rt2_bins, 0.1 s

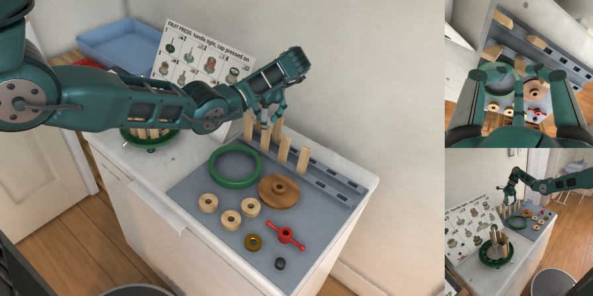R 648 77 149, 10 2 -99, 19 -98 0, 28, tips 0 -22 152, 19 11 153, -19 11 153. Base. Camera 88 -459 789, 42 57 -71, 81 -59 1

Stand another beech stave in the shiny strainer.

0 128 128 121 128 128 128 207 128 128 128 128 128 128 128 128 128 128 128 128
